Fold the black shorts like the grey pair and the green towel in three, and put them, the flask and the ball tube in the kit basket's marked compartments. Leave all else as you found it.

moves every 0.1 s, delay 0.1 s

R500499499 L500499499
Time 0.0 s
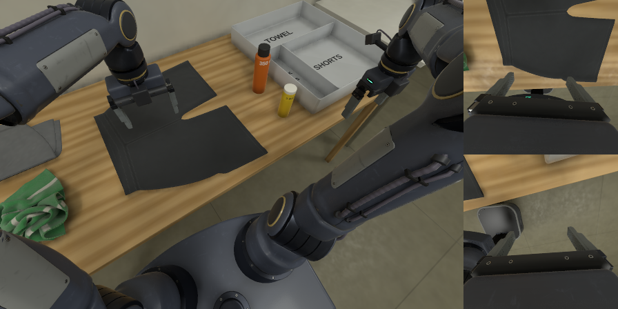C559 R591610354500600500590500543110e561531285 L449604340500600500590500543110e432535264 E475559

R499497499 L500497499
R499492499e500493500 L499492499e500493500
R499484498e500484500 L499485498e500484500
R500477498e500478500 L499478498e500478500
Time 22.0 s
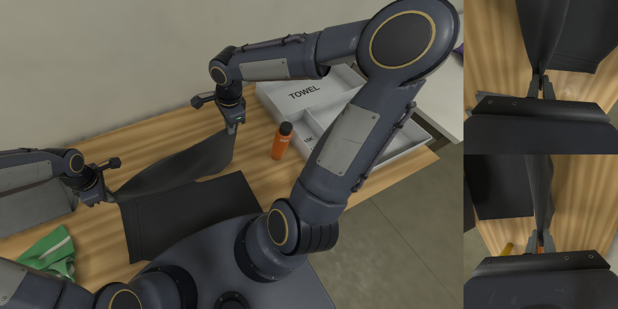C559 R498634354501600500457501590010e556540316 L401664308500600500544500410008e402545257 E475559

R493500506 L493499507 B490497500
R493499507 L492500507 B489497500
R493499508 L492499508 B488497500
R492499509 L492499508 B487496499
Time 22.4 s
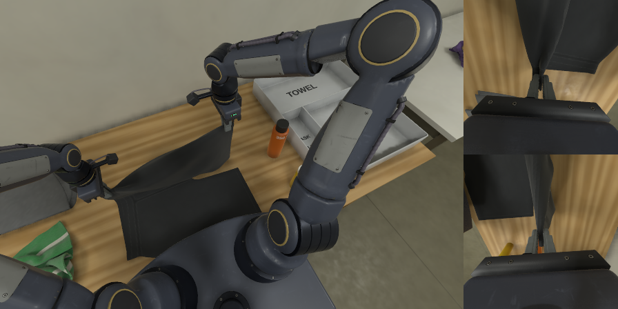C559 R495634357501600500456501590010e554541319 L398664311500600500544500410008e401546259 E475559

R491499509 L491499509 B486496499
R492499509 L491499510 B486496500
R491499510 L490500510 B485496500
R490500511 L489500510 B484495500
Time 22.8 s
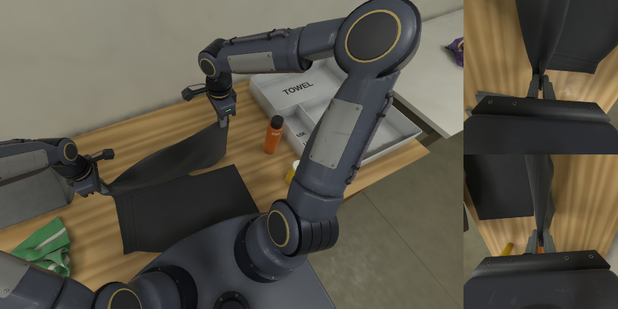C559 R491634361501600500456501590010e551544323 L394664315500600500544500410008e399548261 E475559

R490499511 L490499511 B484495500
R490499511 L490499511 B484495500
R489499511 L489499511 B484495500
R489499511 L488499511 B483495500
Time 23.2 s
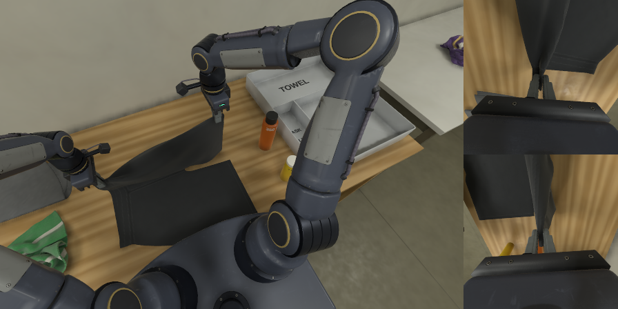C559 R486634366501600499456501590010e547546327 L390664320500600500544500410008e397551263 E475559

R489499512 L489499512 B483495500
R489499512 L489499512 B483495499
R489499512 L489499512 B483495499
R489499512 L489500512 B483495500
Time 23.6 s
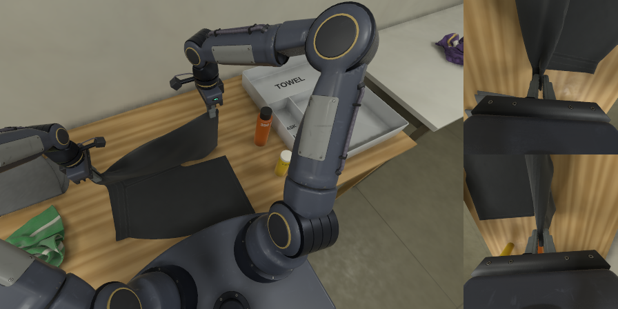C559 R482634371501600499456501590010e543549331 L386663324500600500544500410008e396553266 E475559

R489499511 L489499512 B483495500
R489499511 L489499511 B483495500
R490499512 L489499511 B483495500
R490500511 L489500511 B483495500
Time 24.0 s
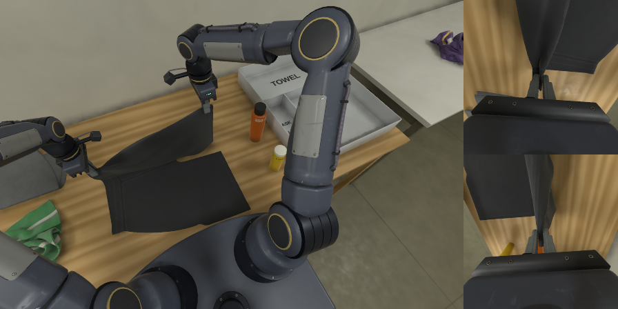C559 R476634377501600500456501590010e538553335 L380664330500600500544500410008e394557269 E475559

R491499510 L490499511 B484495500
R490499510 L490499510 B485495500
R491499510 L490499510 B486496500
R491499510 L491499510 B486496499
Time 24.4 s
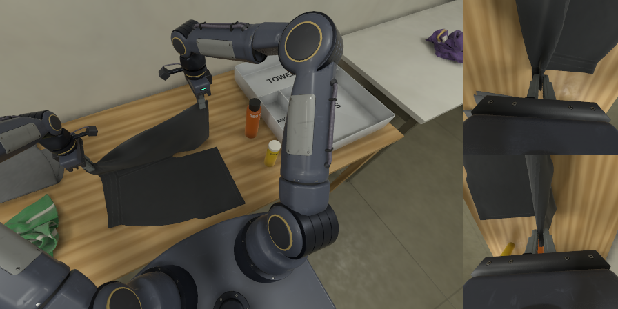C559 R472634381501600499456501590010e534556338 L376664335500600500544500410008e393561272 E475559

R491499509 L492499509 B486496499
R492499508 L492499508 B487496500
R494499508 L493499507 B488496500
R493499508 L492499507 B489496500
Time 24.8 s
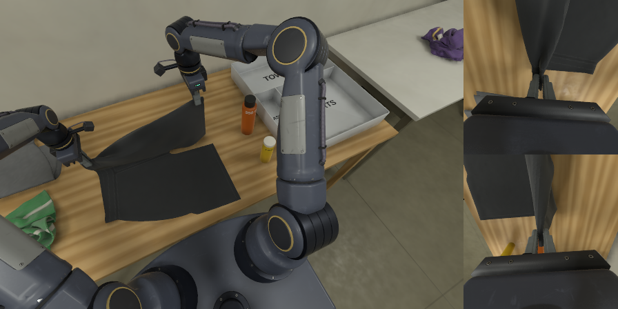C559 R468634385501600500456501590010e530559340 L372664339500600500544500410008e392564274 E475559

R493500507 L493500508 B489497500
R495499506 L494499506 B490497500
R495499505 L495499505 B491498500
R496499505 L496499504 B493498500
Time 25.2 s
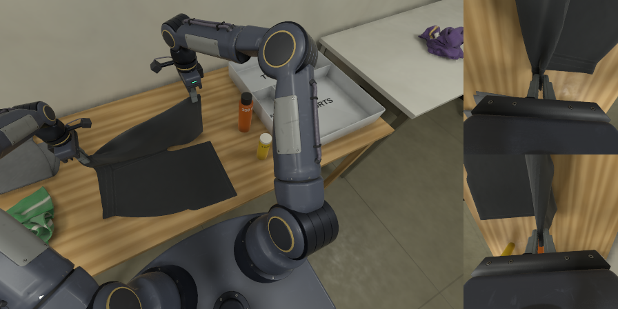C559 R465634388501600500456501590010e526561342 L369664342500600500544500410008e391567276 E475559

R497499504 L496499504 B494498500
R497499503 L496499504 B495498500
R498499502 L498499503 B495499500
R499499501 L498499501 B496499500
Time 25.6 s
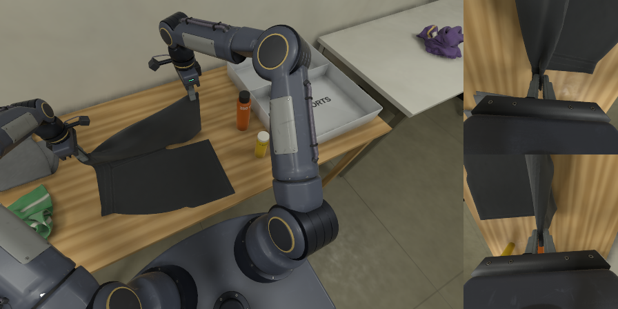C559 R464634390501600500456501590010e524563342 L367664344500600500544500410008e391569278 E475559

R499499500 L499499500
R500499500
hold
hold
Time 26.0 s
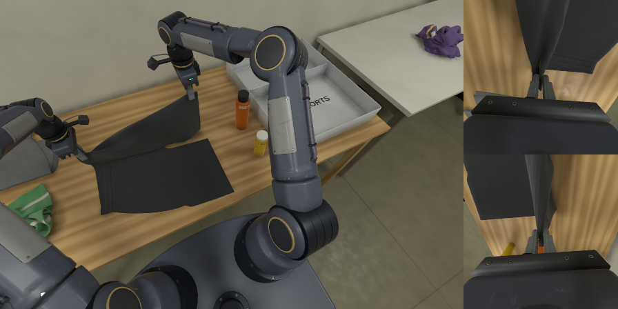C559 R463634391501600500456501590010e523563343 L367664344500600500544500410008e390569278 E475559

hold
R501499499
hold
hold
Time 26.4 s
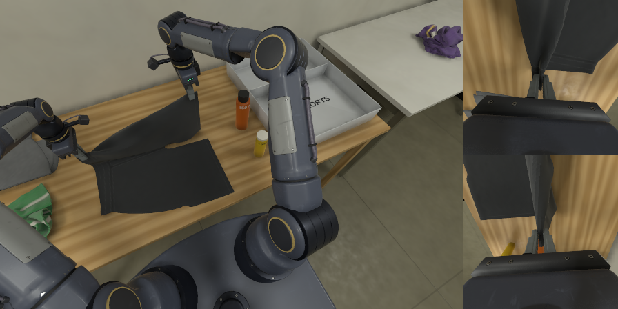C559 R463634391501600500456501590010e524563343 L367664344500600500544500410008e391569278 E475559

hold
hold
hold
R503501494 L502500497
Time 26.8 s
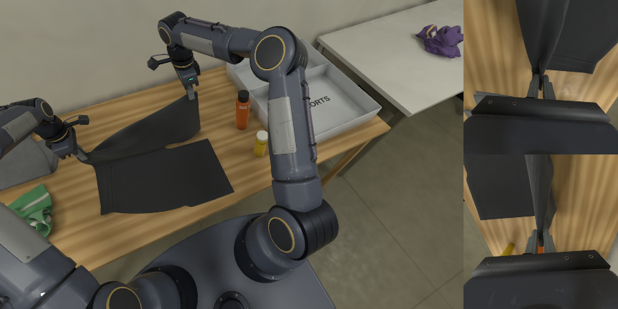C559 R463634391501600500456501590010e524563343 L367664344500600500544500410008e391569278 E475559

R505503490 L503500495
R507504488 L503500494
R507504488 L503501494
R506505488 L503501494
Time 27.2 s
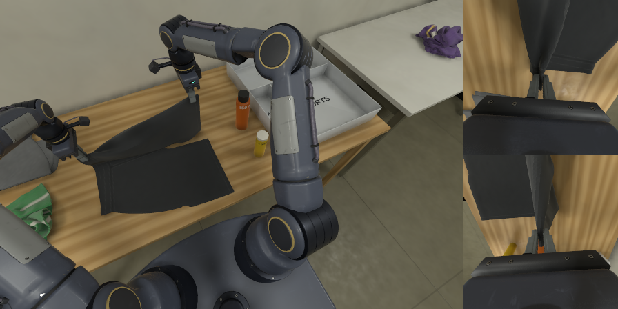C559 R465636387501600500456501590010e527561341 L368664343500600500544500410008e390568277 E475559

R506505488 L503501494
R507506487 L503501493
R508506486 L504502493
R508507485 L504502493
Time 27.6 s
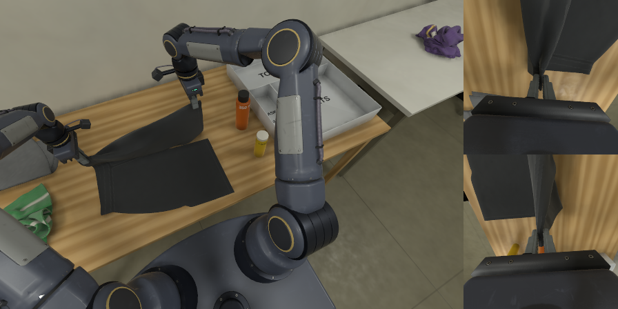C559 R467639382501600500457501590010e530558340 L369665340500600500544500410008e391566276 E475559

R507508485 L504502493
R508508485 L504502492
R508510484 L504503492
R509510483500500501500 L504503492
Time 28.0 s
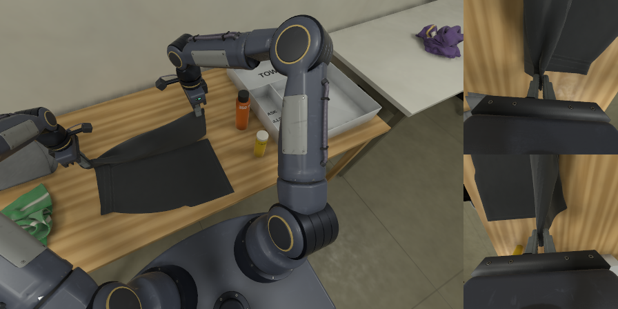C559 R470642376501600500456501590010e533556338 L370666338500600500544500410008e390565274 E475559

R509511483 L504504492
R509511483 L505504491
R508512482 L505504491
R509513481 L504504491
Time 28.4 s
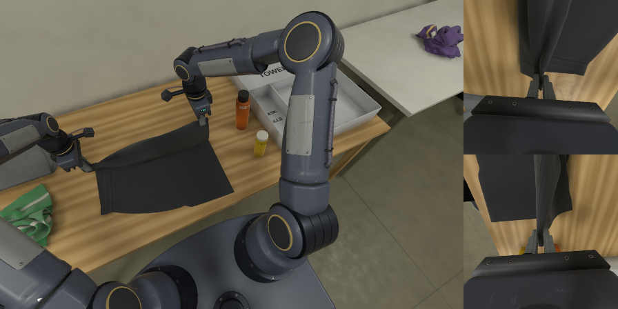C559 R474647370500600500457500590010e536554336 L372668335500600500544500410008e390564273 E475559

R509513482 L504505491
R509514482 L504506491
R509515483 L505506491
R509516483 L504506491
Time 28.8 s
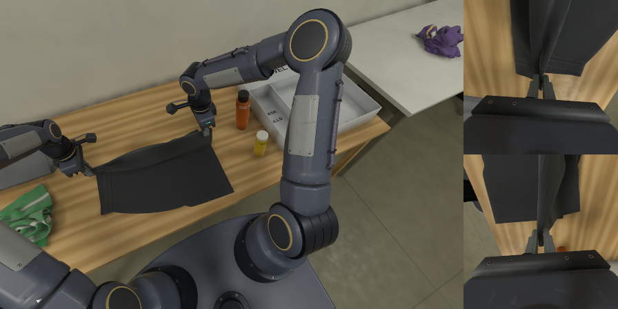C559 R477654362500600500456500590010e537552335 L373671331500600500544500410008e390563272 E475559

R509516483 L504506492
R508516483 L504506492
R508516484 L504507492
R508516485 L504507492
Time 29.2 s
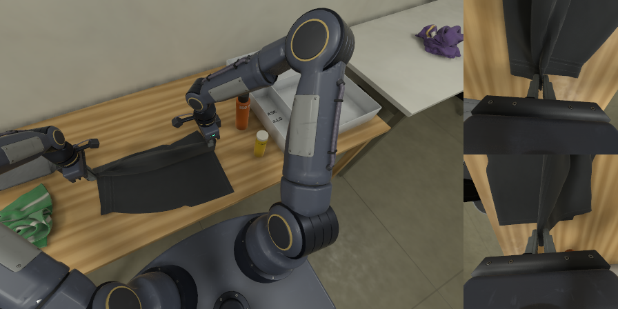C559 R480661356500600500456500590010e537552335 L375674328500600500544500410008e390563271 E475559

R507517485 L504508492
R507517486 L504507493
R507516486 L503508493
R506515487 L503507494
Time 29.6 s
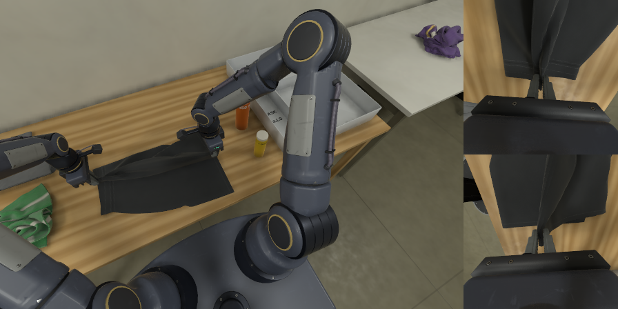C559 R483668350500600500456500590010e536553336 L376677326500600500544500410008e390563271 E475559

R506515488e497506505 L503507493
R505515489 L503507494
R505515490 L502507494
R505513491 L502507495
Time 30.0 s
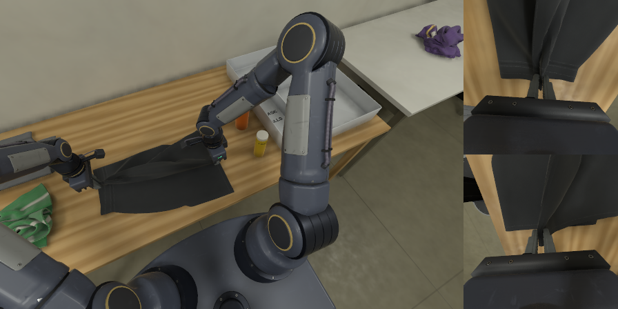C559 R485675345500600500456500590010e533555338 L377681323500600500544500410008e389564272 E475559

R505513491 L503507495
R505512491 L503506496
R504512492 L502505496
R504511492 L501505496
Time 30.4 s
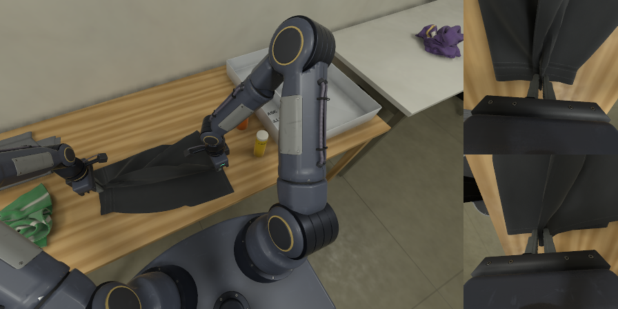C559 R487680342500600500457500590010e530557339 L378684322500600500544500410008e389565272 E475559

R504511493 L502505496
R504511493 L502505496
R504510494 L502505497
R502506495 L501503497
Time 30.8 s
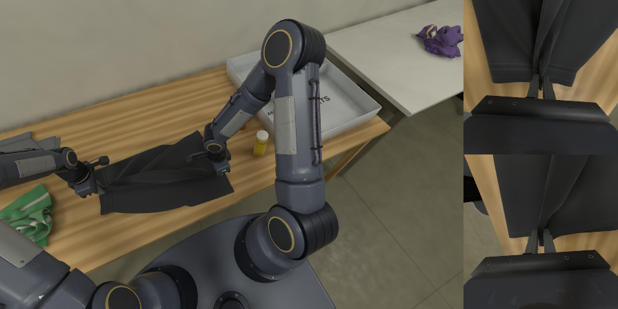C559 R488685339500600500457500590010e527559340 L379686320500600500544500410008e389566273 E475559

hold
hold
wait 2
R501500500
R502500500
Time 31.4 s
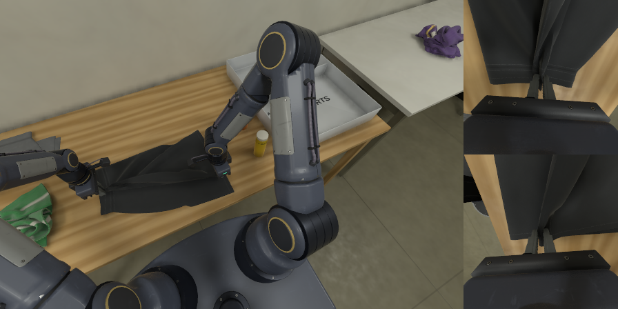C559 R488686339500600500456500590010e526559340 L379687320500600500544500410008e389566273 E475559

R502501500
hold
R501500500
hold
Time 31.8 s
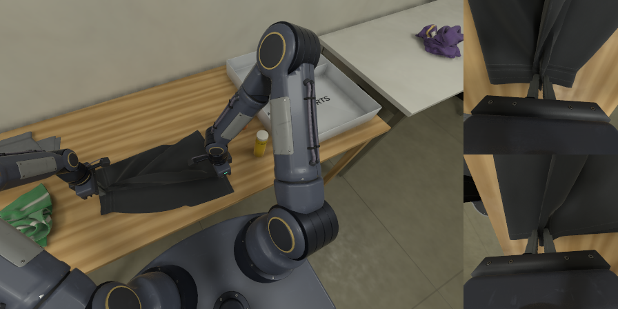C559 R489687339500600500456500590010e526559340 L379687320500600500544500410008e389566273 E475559

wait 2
R502499497 L501500499
R503500495
R504500494 L501500498
R504501494 L501500497
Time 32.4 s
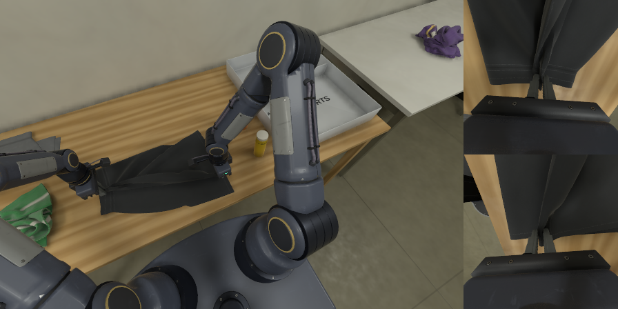C559 R489687338500600500456500590010e526559340 L379687320500600500544500410008e389566273 E475559

R505501493 L501500497
R505501492 L501500497
R506500491 L501501497
R506500490501499500500 L501501497
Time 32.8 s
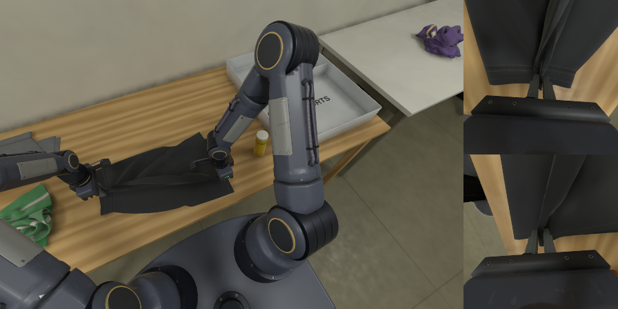C559 R490687336500600500457500590010e525558339 L379687319500600500544500410008e389566273 E475559

R506501491 L501501496
R506501491
R505501492 L501500497
R505501493 L501500498
